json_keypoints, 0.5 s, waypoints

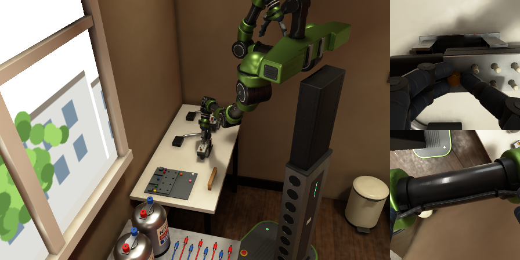R 275 -197 1626, 0 0 -100, 100 0 0, 126, tips 0 -75 146, 12 74 147, -12 74 147. L 578 24 954, 1 -2 -100, -36 93 -3, 9, tips 0 14 146, 12 -11 146, -12 -12 146. Base. Camera -663 1274 2261, 60 -56 -58, -71 -70 -5
{"right": {"points": [275.4, -197.1, 1746.0, 202.0, -197.1, 1626.2, 348.1, -197.1, 1625.7], "thumb": [0.0, -74.8, 145.6], "index": [11.5, 73.6, 146.7], "middle": [-11.5, 73.6, 146.7]}, "left": {"points": [576.1, 27.3, 1073.9, 572.3, 37.7, 953.6, 582.7, 11.1, 954.3], "thumb": [0.0, 14.4, 145.9], "index": [11.5, -10.8, 146.4], "middle": [-11.5, -11.7, 146.4]}, "base": [0.0, 0.0, 0.000]}

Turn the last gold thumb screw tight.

{"right": {"points": [276.4, -198.0, 1745.7, 202.9, -198.0, 1626.0, 349.0, -198.1, 1625.4]}, "left": {"points": [578.1, 26.7, 1073.1, 578.9, 33.7, 952.9, 576.1, 13.9, 953.4], "thumb": [0.0, 2.2, 140.4], "index": [11.5, 0.2, 142.6], "middle": [-11.5, -1.4, 142.9]}, "base": [0.1, 0.1, 0.000]}
